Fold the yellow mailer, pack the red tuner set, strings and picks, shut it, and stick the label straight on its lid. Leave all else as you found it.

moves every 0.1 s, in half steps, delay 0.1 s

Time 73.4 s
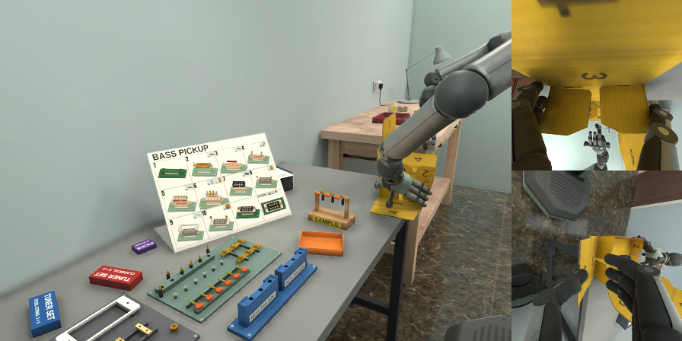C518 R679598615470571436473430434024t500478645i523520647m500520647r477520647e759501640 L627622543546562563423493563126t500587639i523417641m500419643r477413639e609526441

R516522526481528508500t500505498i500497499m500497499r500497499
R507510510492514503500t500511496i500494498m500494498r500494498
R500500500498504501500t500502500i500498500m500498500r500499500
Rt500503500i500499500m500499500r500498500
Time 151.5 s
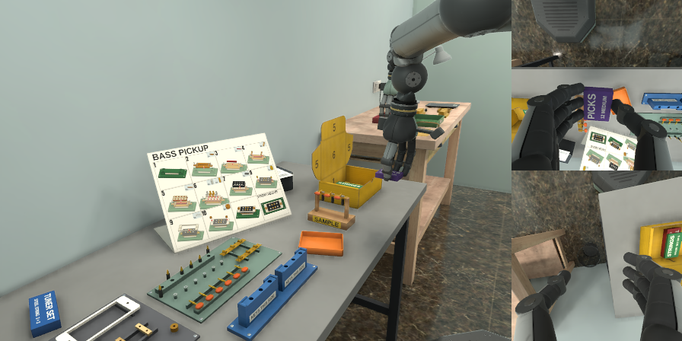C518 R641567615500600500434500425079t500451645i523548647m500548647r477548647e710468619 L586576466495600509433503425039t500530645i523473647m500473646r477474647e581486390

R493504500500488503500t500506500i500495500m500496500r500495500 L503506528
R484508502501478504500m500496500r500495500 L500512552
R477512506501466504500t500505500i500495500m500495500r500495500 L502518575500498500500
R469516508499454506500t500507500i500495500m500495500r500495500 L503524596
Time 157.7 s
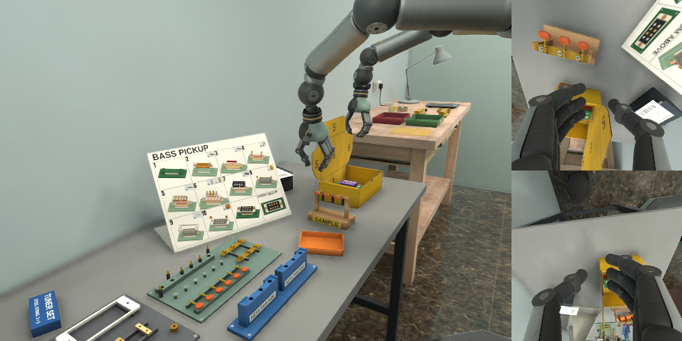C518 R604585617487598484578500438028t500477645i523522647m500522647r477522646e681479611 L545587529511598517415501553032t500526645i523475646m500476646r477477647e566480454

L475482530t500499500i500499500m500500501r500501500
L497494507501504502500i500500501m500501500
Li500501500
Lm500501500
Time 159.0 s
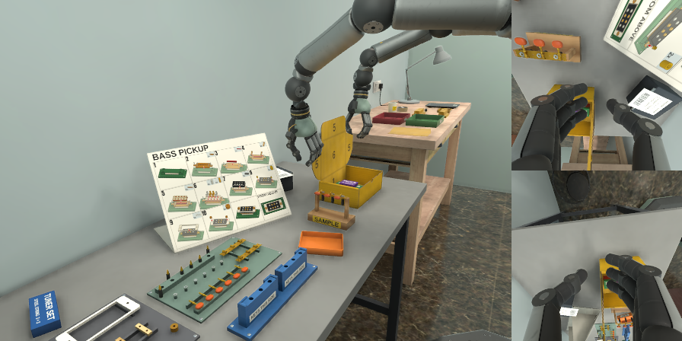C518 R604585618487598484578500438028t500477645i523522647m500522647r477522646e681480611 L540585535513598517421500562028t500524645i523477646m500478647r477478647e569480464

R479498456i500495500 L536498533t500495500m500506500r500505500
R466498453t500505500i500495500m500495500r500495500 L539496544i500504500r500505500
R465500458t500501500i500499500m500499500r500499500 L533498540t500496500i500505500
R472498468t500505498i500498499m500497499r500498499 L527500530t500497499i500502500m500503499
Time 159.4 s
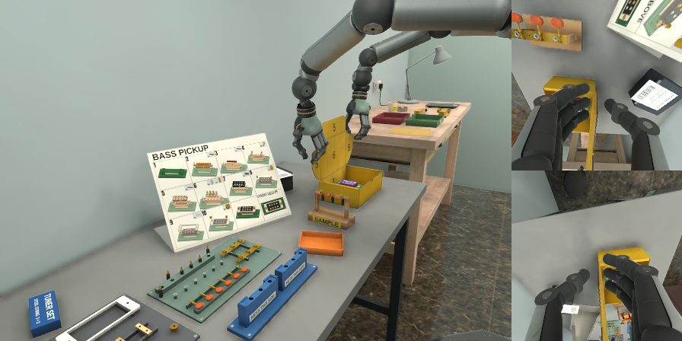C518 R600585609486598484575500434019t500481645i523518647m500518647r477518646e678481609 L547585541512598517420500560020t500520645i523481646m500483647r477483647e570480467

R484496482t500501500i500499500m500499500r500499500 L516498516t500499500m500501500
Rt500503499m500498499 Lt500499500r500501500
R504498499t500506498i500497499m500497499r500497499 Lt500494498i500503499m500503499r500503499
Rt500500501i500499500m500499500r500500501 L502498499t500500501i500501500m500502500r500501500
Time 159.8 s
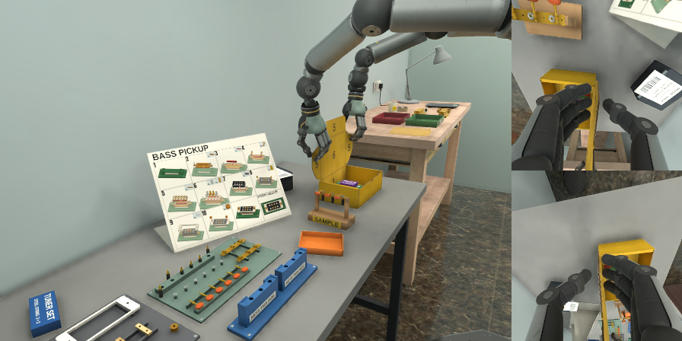C518 R595585605486598484575500434015t500483644i523516646m500516646r477517646e675481607 L550585546512598517420500560016t500518645i523483646m500485647r477484647e571481471

Rt500503501i500496501m500496501r500497501 Lt500497500i500504500m500505500r500504500
Ri500497501r500497501 Lt500497501r500504500
Rt500504500i500496500m500496500r500495500 Li500504500m500505500r500505500
Rt500505500i500494500m500494500r500494500 Lt500496500i500504500m500505500r500505500
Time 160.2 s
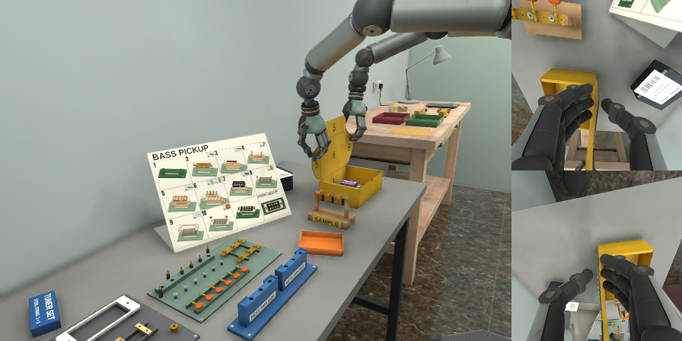C518 R596585605486598484575500434009t500486645i523513647m500513647r477515647e675481607 L550585546512598517420500560009t500515645i523486646m500489647r477487646e571481471

Rt500505500i500494500m500494500r500494500 Lt500495500i500504500m500505500r500504500
Rt500505500i500495500m500494500r500494500 Li500504500m500505500r500505500
Rt500502500i500495499m500498499r500494499 Lt500496500i500504500r500505500
Rt500505497i500497498m500496498r500497498 Lt500501500i500504500m500501499r500501500
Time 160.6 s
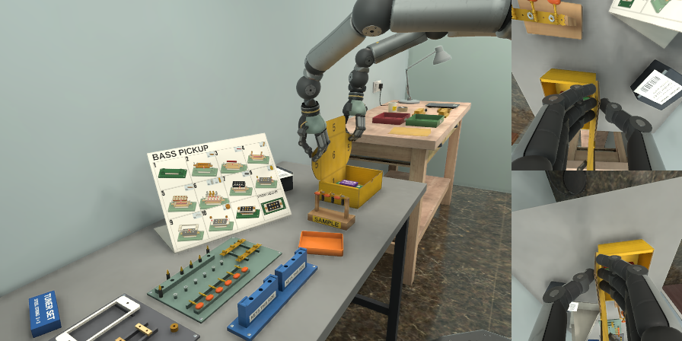C518 R596585605486598484575500434001t500490645i523508647m500508647r477509647e675481607 L550585546512598517420500560001t500511645i523490646m500493647r477492647e571481471

Rt500511495i500495498m500494497r500494497 Li500504500m500500499
Rt500516492i500494497m500491496r500493496 Lt500495498i500501500m500504499r500503499
Rt500514493 Lt500488495i500503498m500507497r500506497
Rt500514493i500496498m500489495r500492497 Lt500483492i500505497m500510496r500509496
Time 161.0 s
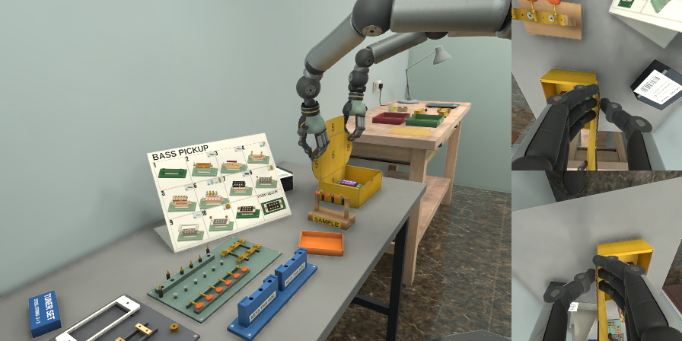C518 R596585605486598484575500434000t500492644i523503645m500508647r477507646e675481607 L550585546512598517420500560001t500512645i523494646m500493647r477493647e571481471

Rm500487495 Lt500484492m500510496
Lm500511495
Rr500494498 Lt500486493
Lm500512495
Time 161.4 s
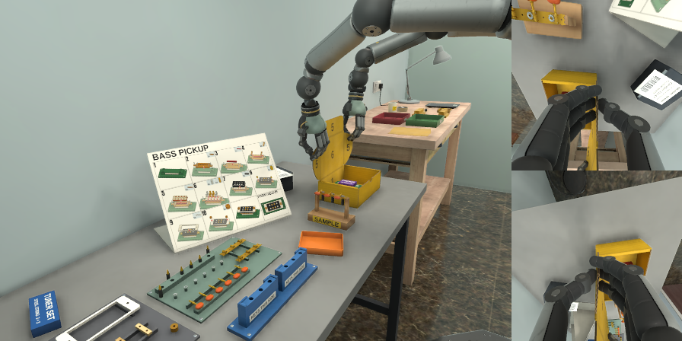C518 R596585605486598484575500434000t500493644i523499643m500509647r477506646e675481607 L550585546513598517420500560000t500509644i523498644m500493647r477495646e571481471

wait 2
R507498493500518500500 L508498494500482500500
R512498486500536500500 L515498490500464500500
R518498480500554500500 L523498488500446500500
R519498474500568500500 L530498486500432500500
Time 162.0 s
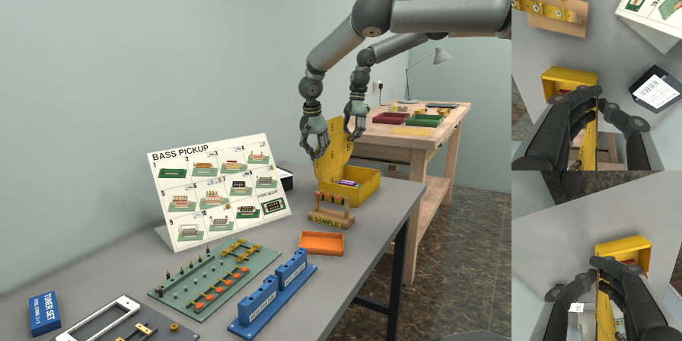C518 R596585604485598486566499425000t500493644i523499643m500509647r477506647e677482609 L551585545510598518413500549000t500509644i523499644m500493647r477494646e570482468

R516498471501574502500 L532498490500424500500e491512474
R511498470501576502500 L533498494500422500500
R506500467500580500500e495514496 L534500500500418500500t500487494r500511496
R502500464500582500500e480512490 L533500506500414500500
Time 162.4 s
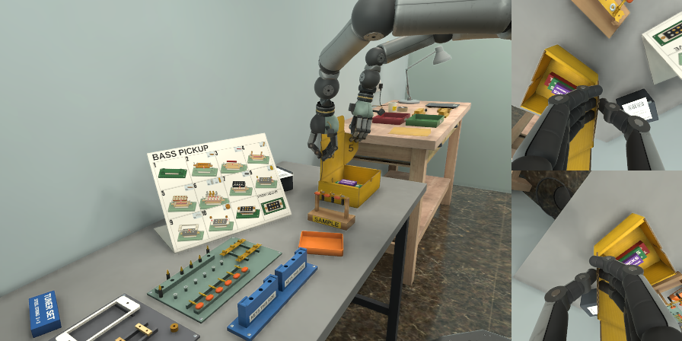C518 R599585599479598496518500402000t500493644i523499643m500508647r477507647e683485612 L557585544499598521400500498000t500509644i523499644m500493647r477492647e568484461

R496498466500582500500t500512494m500487494r500492496 L533498511500414500500
R490498468500584500500t500509496m500490496r500494497 L529500516500416500500t500490496m500509497r500509497
R485498469500586500500t500503499m500497499r500498499 L528500522502414499500t500496499m500503499r500503499e519518558
R481500470500586500500t500500499m500501500r500499500 L525500524502412499500t500500499m500499500r500500499e524514564
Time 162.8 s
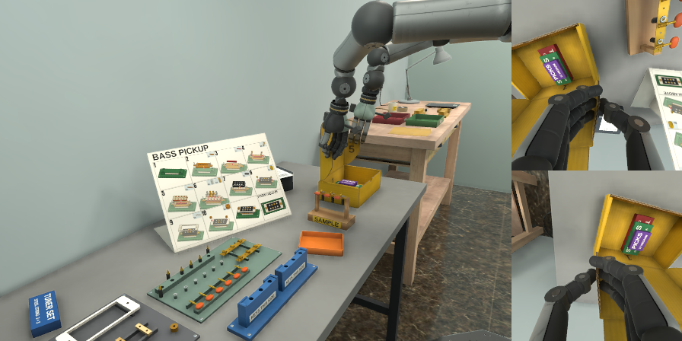C518 R598585592481598509458500409000t500493644i523499643m500508647r477508647e678488609 L564585546487598516421499439000t500509645i523499644m500494647r477492647e569488465

R480500475500576500500t500500499i500501500r500499500e439504455 L520502525500422500500t500500499i500499500r500500499e528512571
R483500483500556500500t500500499i500502500m500501500r500500499e452490463 L514502520499442498500t500500499i500498500m500499499r500500499e526496557
R499498498500504500500t500500499m500502500r500501500e490486493 L503500500500496500500t500500499m500498500r500499500e506480515
R518498512500450500500t500498499i500504500m500504500r500503499e529488523 L493498480500550500500t500502500i500496500m500496500r500497500
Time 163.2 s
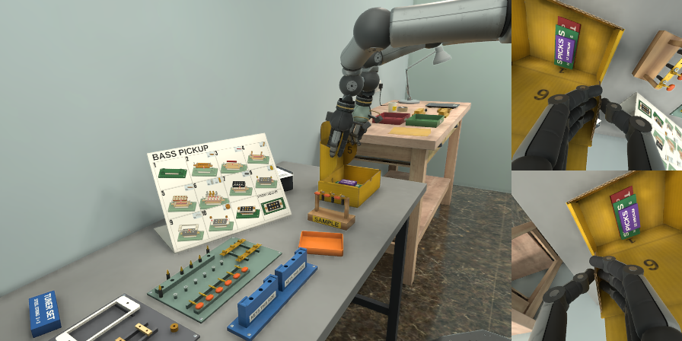C518 R594585587488598517417500444001t500490644i523499643m500509647r477510647e667489601 L568585551480598507464500407001t500512645i523498643m500493647r477490647e574489478

R527498520500422500500t500493500i500510502m500507500r500507500 L486498470500580500500t500507500i500491501m500491500r500492500
R526498523500414500500t500488501i500515503m500509500r500509500 L482498471500588500500t500512500i500486502m500489500r500489500e476498439
R529498526498420501500t500484500i500517503m500510499r500510500 L480498468500580500500t500516500i500484503m500488500r500489500e480498441
R539502526498432501500t500486500i500513502 L480496458502566499500t500514500m500492500r500493500
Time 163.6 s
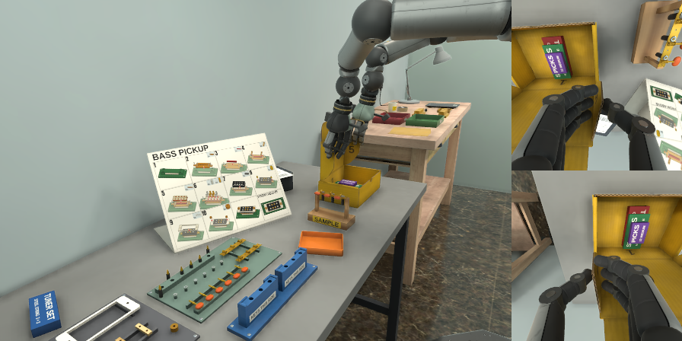C518 R598585591482598510454500411013t500485644i523508645m500515647r477515647e676486608 L565585547486598515424499435014t500517645i523491644m500486647r477484647e570486467

R565510512500454500500t500494500i500508501 L500484434502544499500t500505500i500493501r500497500
R589520493500478500500t500500501i500504500m500502500 L517474414499518498500t500499500
R569522483498494501500t500503500 L512466435494488492500t500496500i500498500
R532522482497504502500 L497462472488460484500e503474510
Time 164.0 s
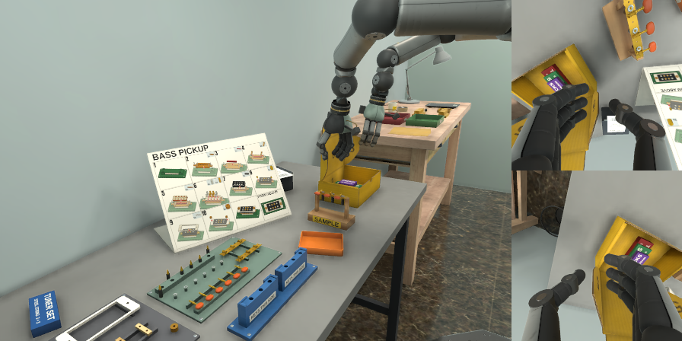C518 R611588594479598502488500401030t500474645i523520646m500522646r477522647e691485616 L564583533493598519407500464032t500527645i523479646m500478647r477478647e566483450

R507524485494512502500i500501500 L483462497480432475500e510472555
R501526487494518502500 L477464506473414470500e514474571
R500524483495520503500 L480464510472406468500e520466576
R501522477493522505500 L483462507475404469500e525464576
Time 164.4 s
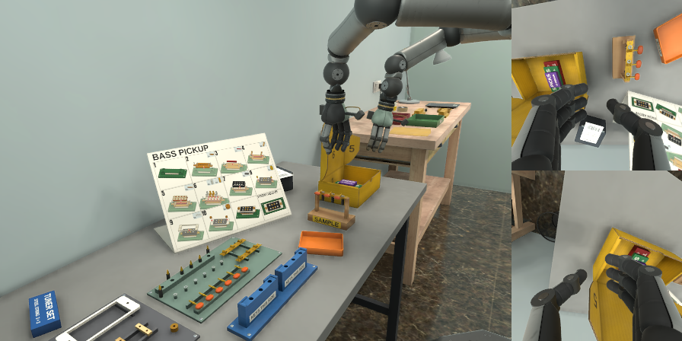C518 R615593590477597501480496402028t500476645i523521646m500522646r477522647e693489617 L562575530504600505433507426029t500524645i523478646m500478647r477478647e567477457

R501520477493526505500 L485464506479412471500e523476563
R498520477493526505500 L484470509486424473500e517496547
R494520477495526506500 L480478517495430472500e507514527
R493520480493526505500 L477484523503430470500e499528508
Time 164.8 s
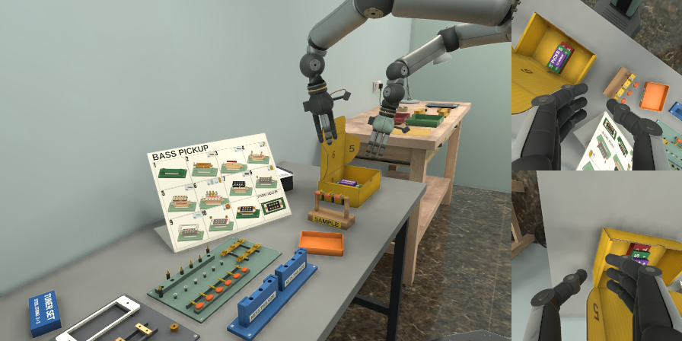C518 R615598586475597500463490408028t500476645i523522646m500522646r477522647e693494616 L558568532526597499494501400029t500524645i523478646m500478647r477478647e571472469

R493516483495524503500 L478486531511428467500e491536484
R494514485495522503500 L479488532516426464500
R497512482495520503500 L483490532517428466500
R495506486497516502500 L485490530518436470500
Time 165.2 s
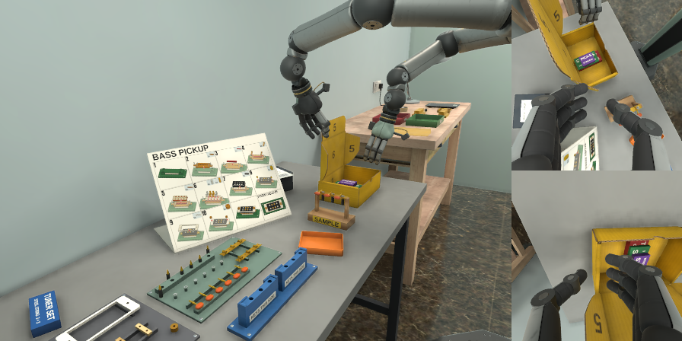C518 R613602582472596501447485417028t500476645i523522646m500522646r477522647e692499615 L553565540543587524548501412029t500524645i523478646m500478647r477478647e569479464

R499506491497512502500 L489494523517452478500
R499504496 L493496515512468486500
R502500499500504503500 L499496508507482493500
hold
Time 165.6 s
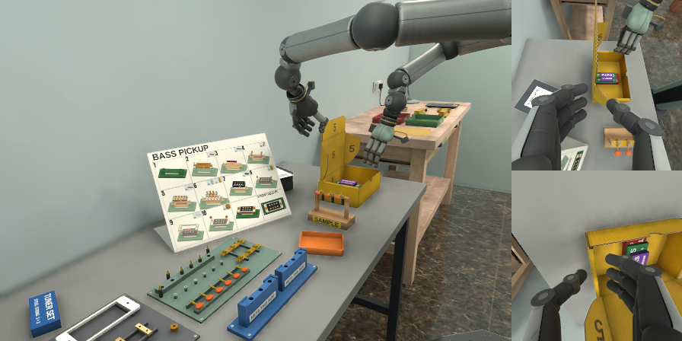C518 R612604580471596501440483422028t500476645i523522646m500522646r477522647e691501615 L550563546543575550577498436029t500524645i523478646m500478647r477478647e566490451

R503500500500500500500
L504498499
hold
hold
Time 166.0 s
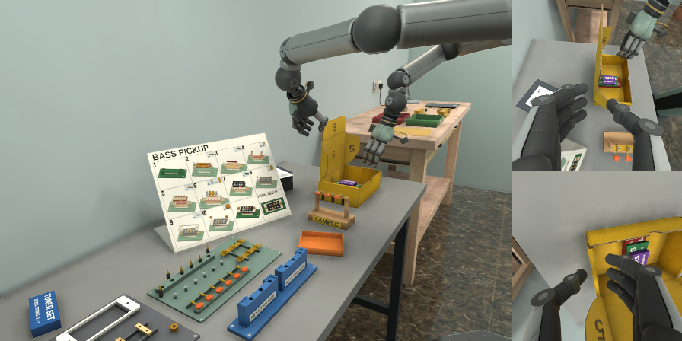C518 R612604580470595502439482423028t500476645i523522646m500522646r477522647e691501615 L550563547543574552578498438029t500524645i523478646m500478647r477478647e566491450

R502496499
R503496498 L505496497
hold
R502498499
hold
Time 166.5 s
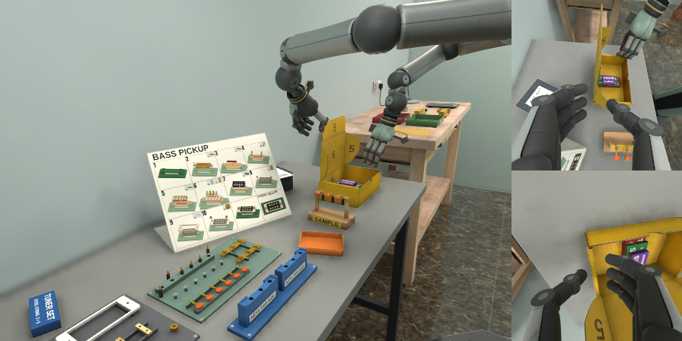C518 R612604580470595502439482423028t500476645i523522646m500522646r477522647e691501615 L550562546543574552578498438029t500524645i523478646m500478647r477478647e566491449

hold
R497508510500498500500 L524504520498498497500t500497500i500503500m500504500r500503500
R492520516500496500500t500504499i500499500m500498500r500497499 L545508542495496493500i500501500m500502500r500502500
R495528513500496500500t500501500m500499500r500498500 L551508554t500491497i500504499m500505498r500506498
R497530507t500504500i500496500m500496500r500496500 L551506557499498498500t500498500i500502500m500503500r500503500
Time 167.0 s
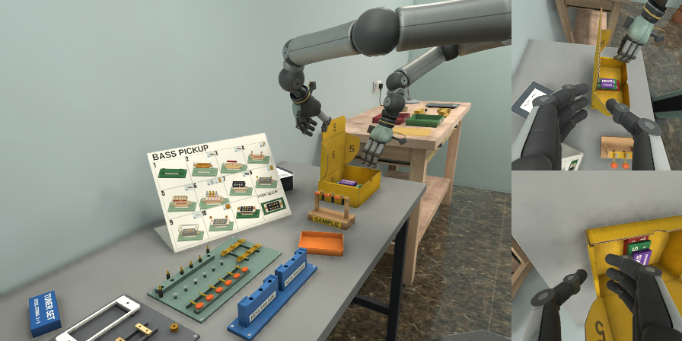C518 R611606582470596501440482422028t500477645i523522646m500522646r477522647e691502614 L554564551544574551579495439025t500522645i523479646m500480647r477479647e566493452

R500530503t500506498i500497499m500497499r500497499 L547506555t500497500i500504500m500504500r500504500
R500526500t500500501i500500501m500499500r500499500 L541504547t500496499i500502500m500503500r500503500
R500520500t500500501i500500501 L532502534t500501501i500500501m500501500r500501500
R500514500t500506498i500497499m500497499r500496499 L521500522t500501500i500500501m500501500
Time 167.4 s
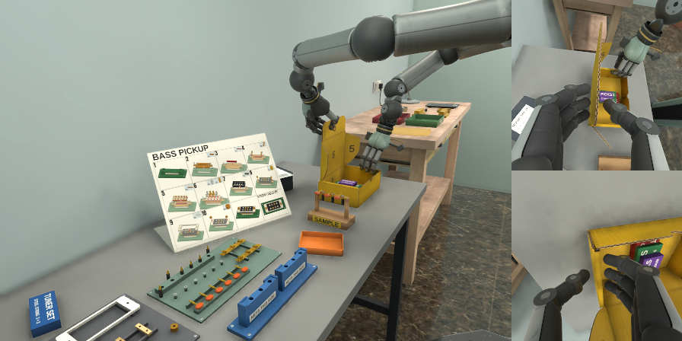C518 R610613583470596501441482421020t500481644i523519646m500519646r477518646e690506613 L563565563544574551580494440017t500518644i523483646m500483646r477484646e568496460

Rt500500501i500499500m500500501r500500501 L509500509t500494498i500504499m500504499r500504499
Rt500503499i500498499m500499500r500499500 Lt500500501i500502500m500500501r500500501
R502498496t500498501i500500501m500500501r500501501 L503498498t500498500i500502499m500501500r500501500
Rt500500501m500499500r500499500 Lt500494499i500504499m500503499r500504499
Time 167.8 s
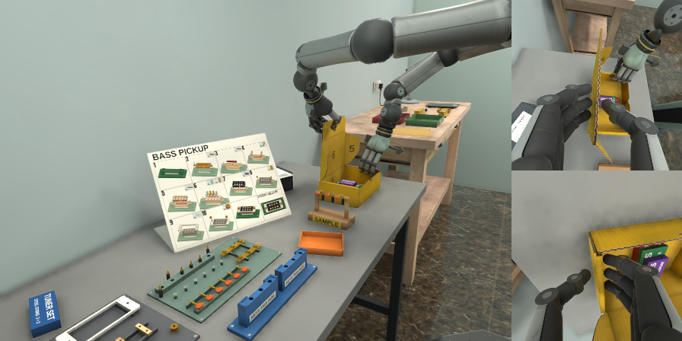C518 R610615583470595501441482421019t500482644i523518646m500518646r477517646e690507613 L566566566544574551580494440012t500516643i523484646m500486646r477486646e569497462

Rt500503500i500496500m500496500r500495500 Lt500500501i500502500m500503500r500503500
Rt500504500i500495500m500495500 Lt500497501i500504500m500504500r500504500
Rt500505500i500495500r500495500 Lt500498502i500503501m500503501r500503501
Rt500504500i500495500m500495500r500500499 Li500504500m500504500r500504500
